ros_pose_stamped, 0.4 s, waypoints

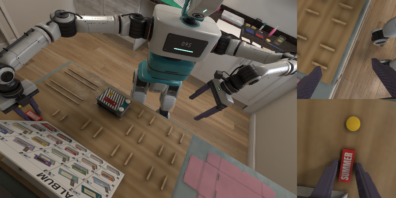R 423 -649 28, 0 0 -100, -87 50 0, 38. L 382 82 163, 0 -34 -94, -100 0 1, 109. Camera 754 -281 684, -59 20 -78, 3 97 23
right_pose: {position: {x: 0.4234, y: -0.6493, z: 0.0276}, orientation: {x: 0.499, y: -0.866, z: 0.000, w: 0.000}}
right_gripper: {position: 0.0380}
left_pose: {position: {x: 0.3816, y: 0.0820, z: 0.1633}, orientation: {x: 0.698, y: -0.695, z: 0.122, w: 0.125}}
left_gripper: {position: 0.1090}

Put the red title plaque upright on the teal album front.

right_pose: {position: {x: 0.4234, y: -0.6493, z: 0.0225}, orientation: {x: 0.499, y: -0.866, z: 0.000, w: 0.000}}
right_gripper: {position: 0.0000}
left_pose: {position: {x: 0.3816, y: 0.0823, z: 0.1633}, orientation: {x: 0.698, y: -0.695, z: 0.122, w: 0.125}}
